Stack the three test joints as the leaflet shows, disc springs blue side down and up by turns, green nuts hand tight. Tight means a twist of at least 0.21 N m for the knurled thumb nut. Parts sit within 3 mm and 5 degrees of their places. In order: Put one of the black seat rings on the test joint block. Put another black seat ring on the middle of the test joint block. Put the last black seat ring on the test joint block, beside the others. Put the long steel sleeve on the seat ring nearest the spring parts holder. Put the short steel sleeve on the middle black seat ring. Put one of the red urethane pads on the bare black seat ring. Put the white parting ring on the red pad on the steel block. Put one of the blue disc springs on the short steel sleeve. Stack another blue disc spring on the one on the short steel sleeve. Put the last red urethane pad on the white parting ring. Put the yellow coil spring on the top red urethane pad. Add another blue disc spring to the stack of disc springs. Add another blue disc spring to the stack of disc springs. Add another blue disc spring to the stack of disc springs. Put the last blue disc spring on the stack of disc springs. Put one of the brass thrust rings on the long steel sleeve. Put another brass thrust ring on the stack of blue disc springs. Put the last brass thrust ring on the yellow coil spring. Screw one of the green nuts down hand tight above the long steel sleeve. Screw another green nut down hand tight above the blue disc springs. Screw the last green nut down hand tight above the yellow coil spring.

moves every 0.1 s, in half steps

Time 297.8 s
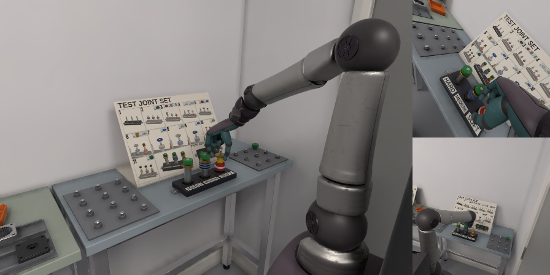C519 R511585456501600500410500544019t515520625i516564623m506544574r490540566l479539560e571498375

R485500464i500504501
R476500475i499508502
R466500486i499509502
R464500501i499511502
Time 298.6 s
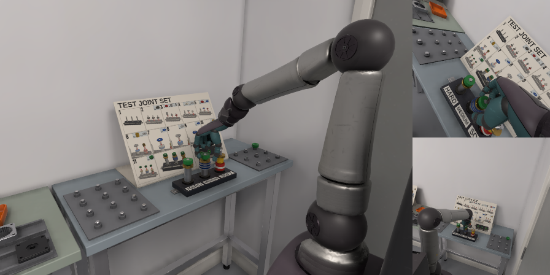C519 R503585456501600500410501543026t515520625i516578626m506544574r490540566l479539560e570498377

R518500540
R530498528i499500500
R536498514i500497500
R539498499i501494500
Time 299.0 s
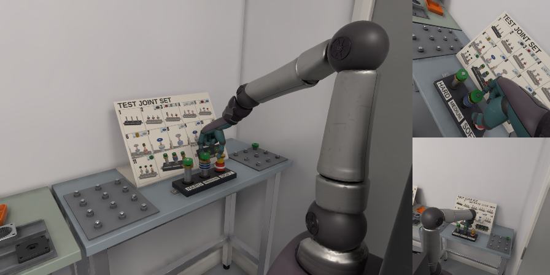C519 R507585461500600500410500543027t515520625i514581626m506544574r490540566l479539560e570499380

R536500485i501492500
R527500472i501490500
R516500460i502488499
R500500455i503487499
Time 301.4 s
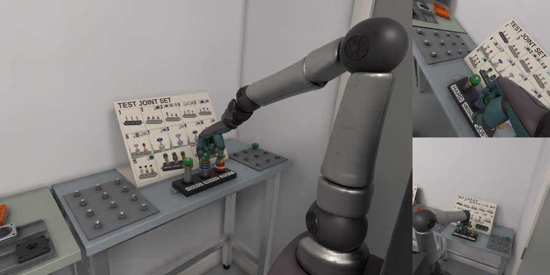C519 R504585451501600500410501543023t515520625i515572625m506544574r490540566l479539560e571498371

R466502561
R490502560i500501500
hold
R504500517
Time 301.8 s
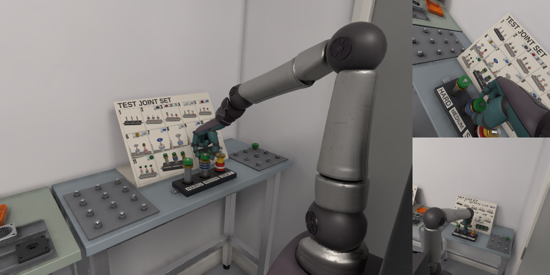C519 R501586459501600500410501543023t515520625i515573625m506544574r490540566l479539560e570499382

hold
hold
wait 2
R501498498500470500500t500499500i500501500
R501498498500440500500
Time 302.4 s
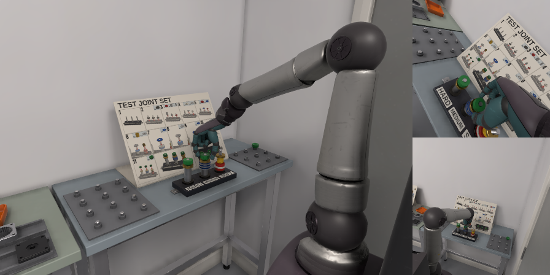C519 R501586459501600500409501540024t515520625i515573625m506544574r490540566l479539560e570499383

R502498501500414500500
R502498501499408502500e512522590
R502500501499406502500
R503500499499406502500
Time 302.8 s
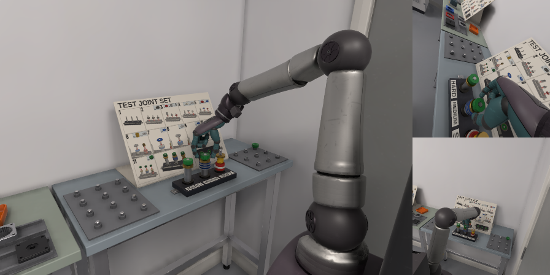C519 R501586460501600500400501490025t515519625i515574625m506544574r490540566l479539560e572502396

R503500499500406500500
R501498498500406500500
R501498498498408499500
R501498498498412499500
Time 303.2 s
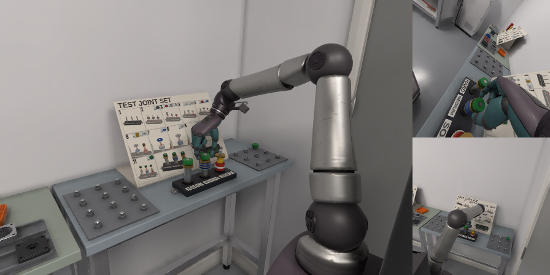C519 R501585460500600501421501439025t515519625i515574625m506544574r490540566l479539560e571508411

R503500499498438499500
hold
R503500499500490500500
hold
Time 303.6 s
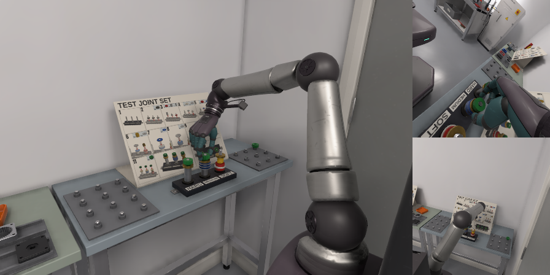C519 R501586460500600500440500420025t515519625i515574625m506544574r490540566l479539560e569513418

hold
hold
Rt500506500i500495500
hold
R501498498t500506500
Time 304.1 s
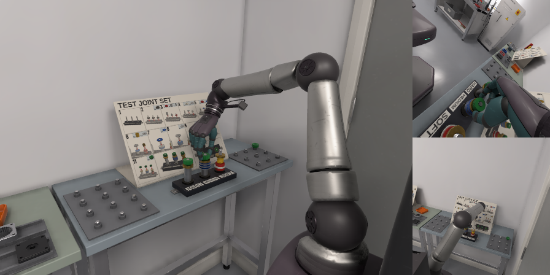C519 R501586460500600500440500420019t515524625i516571625m506544574r490540566l479539560e569513418

Rt500505500i500495500
Rt500505500
Rt500500499i500498500
Rt501514496i501487496m500500499r500500499l500500499
Rt503528490i504474490m500500497r500500497l500500497
Rt504538484i506465484
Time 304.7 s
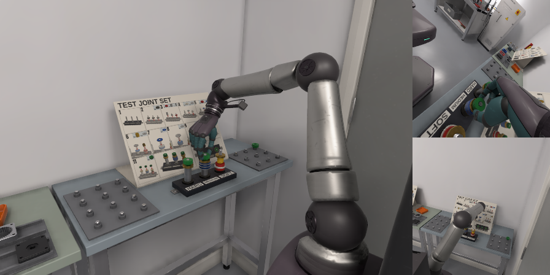C519 R501586460500600500440500420013t515527624i516567625m506544572r490540564l479539558e569513418

Rm500500497r500500497l501500497
R501498498500516500500m500500497r500500497l501501498
R501498498500546500500m500500497l501501498
R501498498500574500500m500500497r500500497l500500498
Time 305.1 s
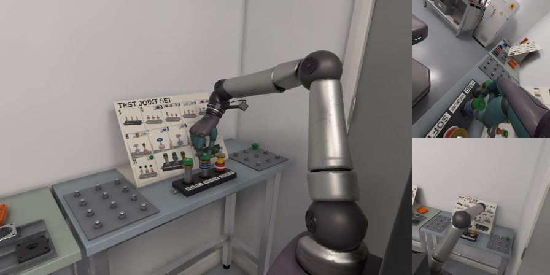C519 R501586460501600500429500429013t515528624i515566625m506544568r490540561l479540555e570511416

R501498498500590500500
R501498498500594500500m500500497r500501497l500500498
R500498500502594501500
R500498500502594501500m500500497r500501498l500501498
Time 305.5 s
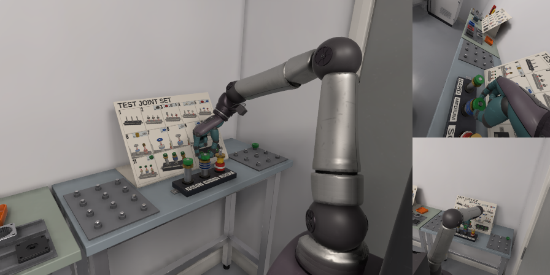C519 R501586460501600500403501477013t515528624i515566625m506544565r490541558l479540553e572504403

R501498498502594501500
R501498498502594501500m500501498r499501499
R500498500502594501500
R500498500502586501500r499501499l500501499
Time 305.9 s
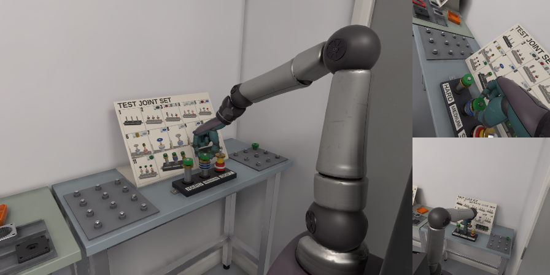C519 R501586460501600499405501531013t514528624i515566625m506545563r490542557l478541552e571500387

R500498500500572500500
R503498499500558500500
R503498499500550500500
R503498499500548500500
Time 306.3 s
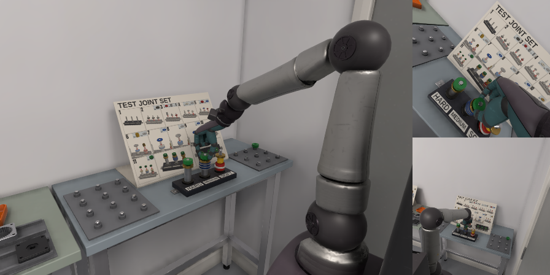C519 R501586459500600499420501560013t514528624i515567625m506545563r490542556l478542551e570499379

R503498499500548500500
R503498499500548500500
R503498499501548498500
R503498499501548498500
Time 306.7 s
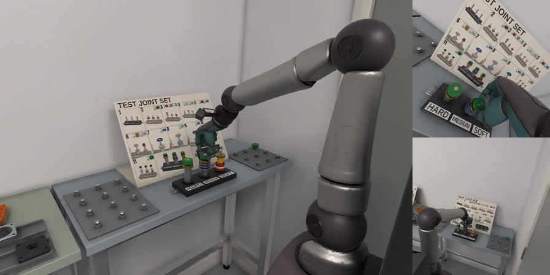C519 R501586459501600499442501581013t514528624i515567625m506545563r490542556l478542551e570498376

R503498499500548500500
R503498499502548501500
R503498499502548501500
R503498499500548500500
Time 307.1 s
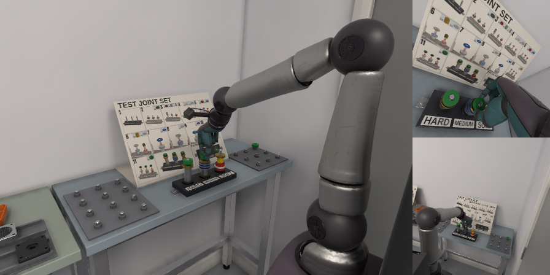C519 R501586459500600499463501593013t514528624i515567625m506545563r490542556l478542551e569498375

R503498499500548500500
R503498499500548500500
R503498499500548500500
R503496499500548500500
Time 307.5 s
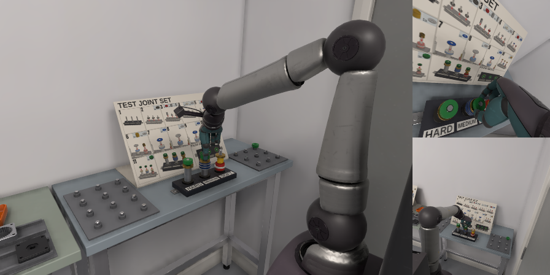C519 R501586460500600499490501600013t514528624i515567625m506545563r490542556l478542551e567499378

R503498499500548500500
R503498499500548500500
R503498499500548500500
R503498499500548500500
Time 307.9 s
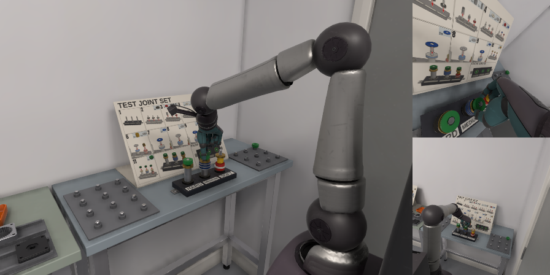C519 R501586460499600499522501598013t513528624i515567625m506545563r490542556l478542551e563499382

R503498499500548500500
R506498499501548498500t509536484r500501499
R506498499501548498500
R506498499498548499500
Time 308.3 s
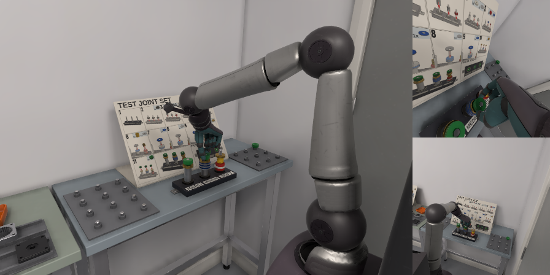C519 R500586460500600501547500588012t508529623i517566625m506545563r490543556l478542551e559501386

R507498497498548499500
R507496497498544499500t515536484
R507496497498534499500
R507498497498526499500t517536484
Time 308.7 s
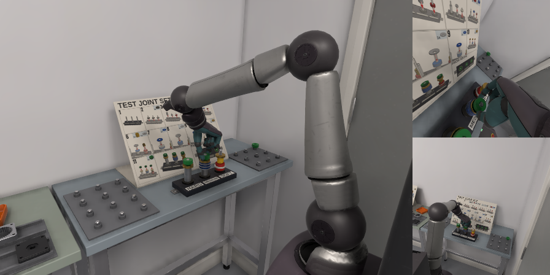C519 R500586460500600500566500575012t507529623i517566625m506545563r490543555l478542551e554502391

R503498499500492500500
Rt518537483
hold
Rt518537483
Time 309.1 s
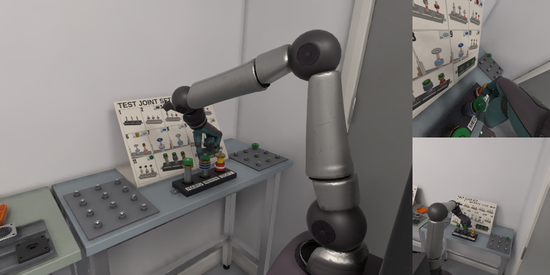C519 R500586460500600501562499579012t509528624i517566625m506545563r490543555l478542551e554502390

hold
Rt511522493i501480493
Rt501502500i500498500
Rt500498500i501502500
Rt501497500i501504500
Rt503491500i500507500m500499502r500499502l500499501
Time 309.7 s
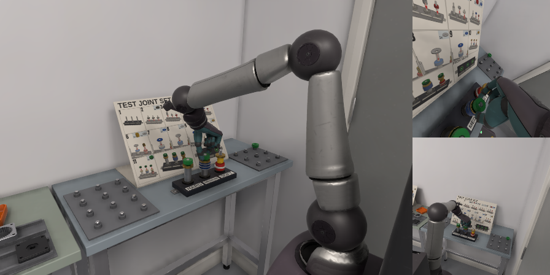C519 R501586460500600500562500579018t508525624i518569625m506545563r490543556l478542551e554502390

Rt505492500i498508500m500499506r500499504l500498504
R501500498t505495500i498503500r500498507l501497504
Rt504500500i498499500m500500506l501499505
Rt502502500i499498500m500500506
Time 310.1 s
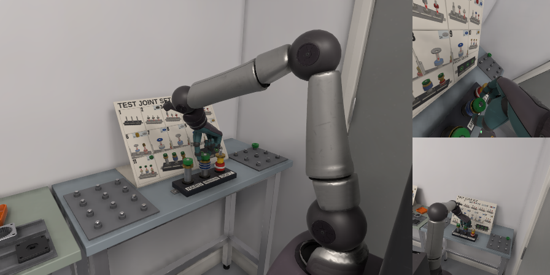C519 R500586460500600500562500578025t514519624i515574625m506544570r490540562l478539556e554502390

Rr500500502l500500503
Rr500500502
Rr500500502l500500502
Rr500500502
Rl501500501
Rm500500501
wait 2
R502498501
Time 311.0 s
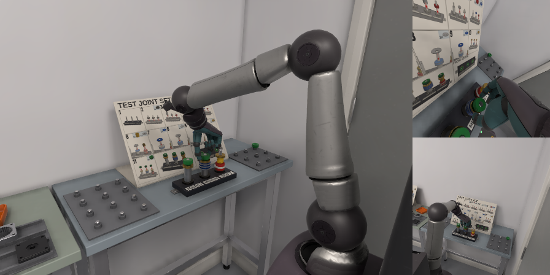C519 R500586460500600500562500578024t514520624i515573625m507544574r490540566l479539559e554502390

hold
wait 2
R503484499t501498500i500503500
R505468503
R517448518i500502500
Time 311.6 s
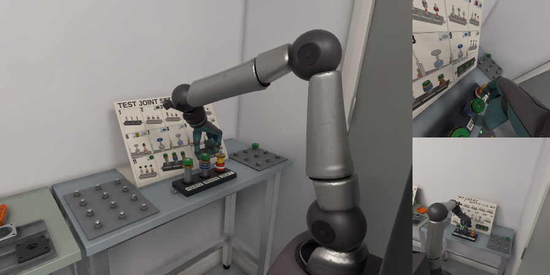C519 R500584460500600500562500578026t515519624i515575625m507544574r490540566l479539559e555502390

R532442539
R554450568500494500500
R571466590500488500500
R581482603500480500500
